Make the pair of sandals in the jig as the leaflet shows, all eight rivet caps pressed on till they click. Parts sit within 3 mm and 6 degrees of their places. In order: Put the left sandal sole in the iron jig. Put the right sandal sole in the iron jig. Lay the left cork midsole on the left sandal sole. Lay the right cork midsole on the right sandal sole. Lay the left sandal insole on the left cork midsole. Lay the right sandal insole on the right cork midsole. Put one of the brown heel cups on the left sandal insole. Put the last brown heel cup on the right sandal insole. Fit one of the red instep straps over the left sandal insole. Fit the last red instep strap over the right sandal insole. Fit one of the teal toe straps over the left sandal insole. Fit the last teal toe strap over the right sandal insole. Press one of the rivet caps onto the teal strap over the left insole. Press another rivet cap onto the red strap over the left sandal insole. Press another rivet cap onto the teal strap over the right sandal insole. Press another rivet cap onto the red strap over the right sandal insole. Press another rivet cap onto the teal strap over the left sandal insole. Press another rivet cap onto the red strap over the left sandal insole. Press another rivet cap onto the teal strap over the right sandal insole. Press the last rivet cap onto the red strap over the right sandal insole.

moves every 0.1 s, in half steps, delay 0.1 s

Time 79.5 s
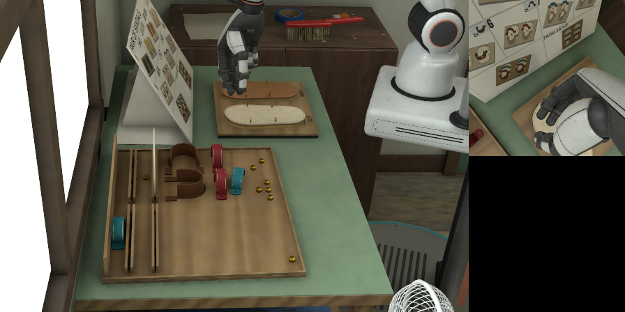C533 R511702640516583446456555572020t521546676i534587678m509587678r486557593l470555585e610582664

R430472394520436522500
R431474396522438524500
R432474394522438524500
R432474391523438525500
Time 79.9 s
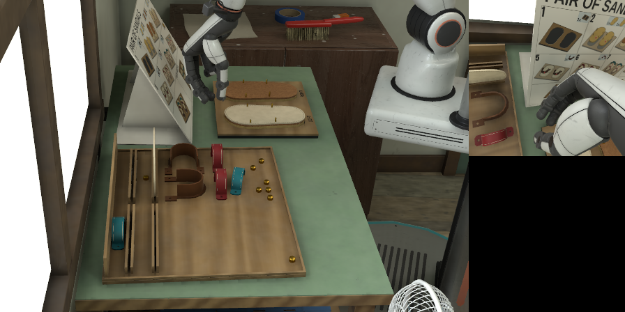C533 R494696616523594476417532545020t521546676i534587678m509587678r486557593l470555585e599589652

R432474391523440528500
R434476390522442529500
R432482391520446528500
R434494396515458522500
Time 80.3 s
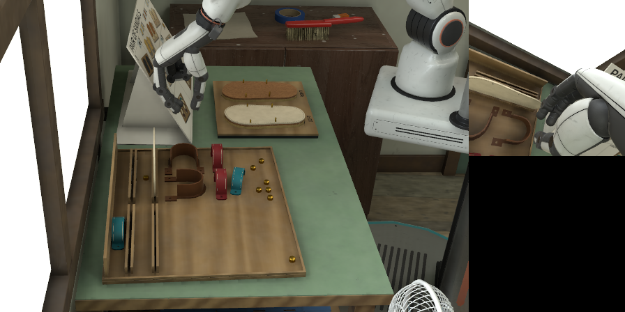C533 R479691593511599503401510508020t521546676i534587678m509587678r486557593l470555585e591597640

R440510407509472517500
R459528442503486511500
R480538472499494507500
R493526493
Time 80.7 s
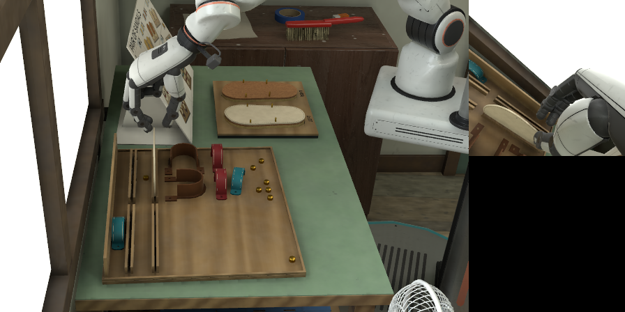C533 R468693577501599512400502491020t521546676i534587678m509587678r486557593l470555585e585605632

R499510501
hold
hold
R503498503
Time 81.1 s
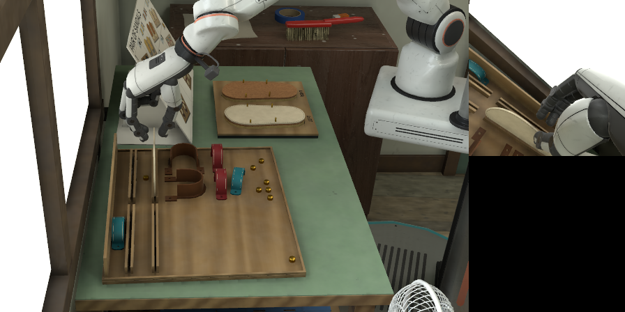C533 R466697576499599511401500490020t521546676i534587678m509587678r486557593l470555585e584607632

hold
R503506503t501501500
R501522501499500501500t501504499i499498499m500498499r500501499l500500498
R501534501t500501500i500498500m500498500r500500501l500500499
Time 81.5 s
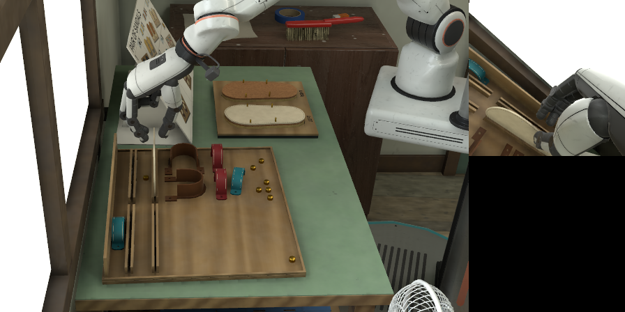C533 R466698576499599511401500490019t521546676i534587678m509587678r486557593l470555585e584606632

R503536503t500501500i500499500m500499500r500500501
R504530501t500504499i500498499m500499499r500500498l500500499
R504520501t500500501i500499500m500499500r500501500l500500501
R503510500500500503500t500501500
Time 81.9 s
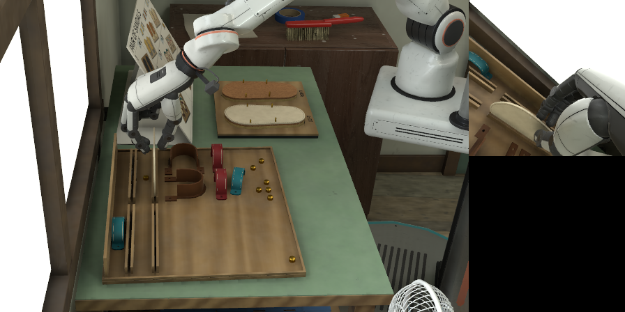C533 R466706576499599510401500490013t522550676i533584677m509585677r486557592l470555583e582608631

Rt500503499i500499500m500498500r500500498l501501499
Rt500501500i500501500m500501500r500499500l501500500
R503498503500500500500t500498501i500500501m500501501
Rt500501501i500497501m500496501r500500502
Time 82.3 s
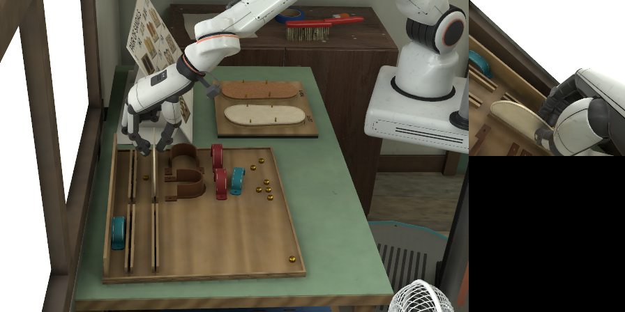C533 R466707576498599510401499490013t522550676i534585678m509584677r486557592l470556584e582608631

Rt500504500i500495500
Rt500505500i500493500m500494500
Rt500504500i500494500m500494500
Rt500504500i500494500m500494500
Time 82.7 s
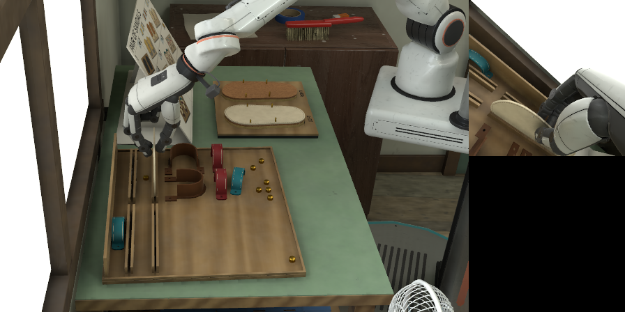C533 R466707576498599511401499490004t522554677i534579679m509579678r486557594l470555584e582609631

Rt500504500i500495499
Rt500503499i500498499m500499499
Rt500507497i499497498m500498497r500500497l500501498
Rt501511496i498496498m500496497r500500496l501500496
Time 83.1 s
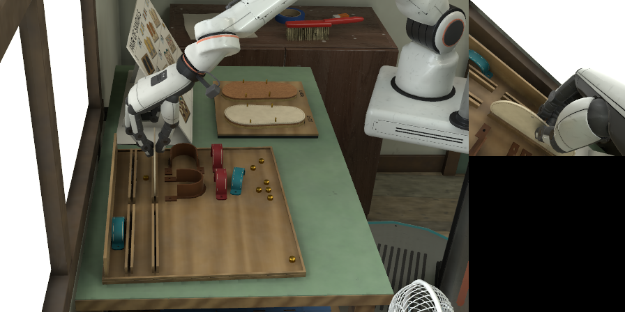C533 R466707576498599511401499490000t522554677i534576678m509576679r486557594l470555584e582608631

Rt501510497r500500496l501501496
Rt501509497i499495498m499495498r500500496l501501496
Rr500500496l501501496
Rr500501496l500501497
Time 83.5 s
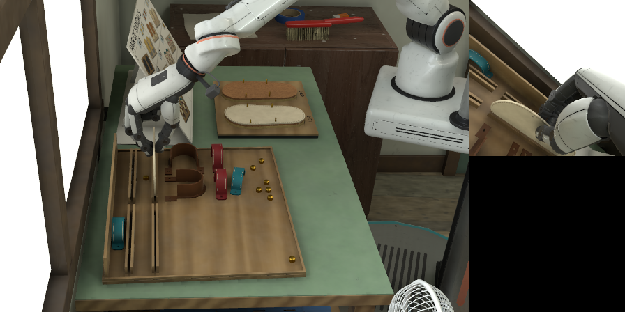C533 R466707576498599511401499490000t522556676i534576678m509576678r486557588l470557579e582609631

R504494501r499501496l500500497
Rr499501496l500501497
hold
R501498501r500501497l500501497
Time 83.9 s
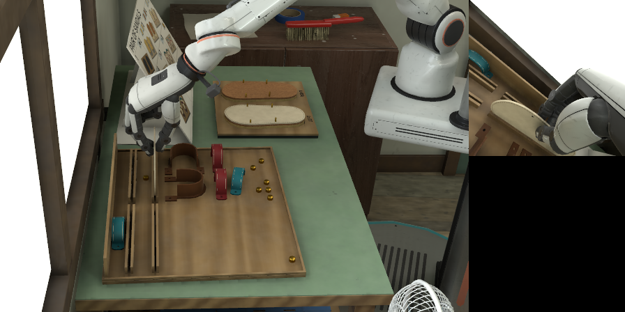C533 R467706576498599511401499490000t522556676i534575678m509576678r486558583l470558575e582608631

hold
R501494501r500502498l500501498
R503480503
R503462503
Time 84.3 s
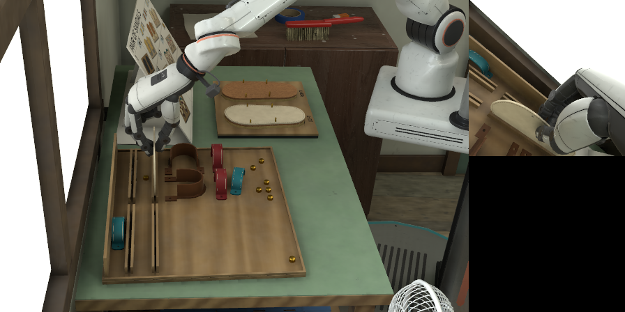C533 R466706576498599511401499490000t522556676i534575678m509576678r486559580l469559572e582608631

R504442504r499502499
R507426513500502497500
R519416538500508494500
R533420567501514490500
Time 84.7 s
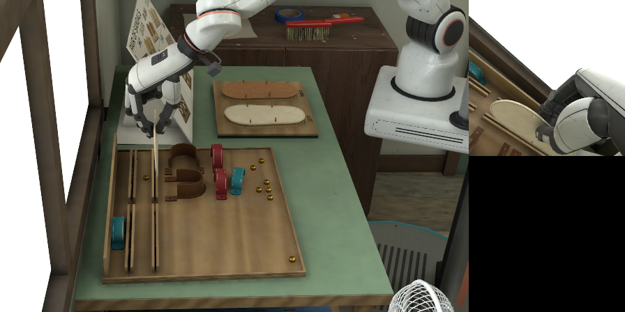C533 R468691580500599510400500492000t522556676i534575678m509576678r485561579l469559572e586603634

R543438591500526483500
R549464605498536476500
R551488612498542470500
R551500615496546466500
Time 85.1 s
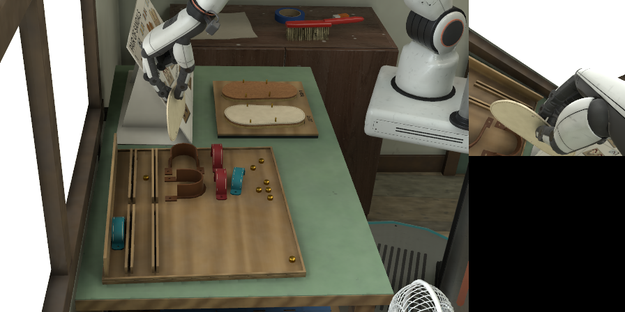C533 R477683598513599507401512512000t522556676i534575678m509576678r485561579l469559572e591596641

R550506616493548463500
R552510619492548462500
R554510620488548464500
R555510622485548464500
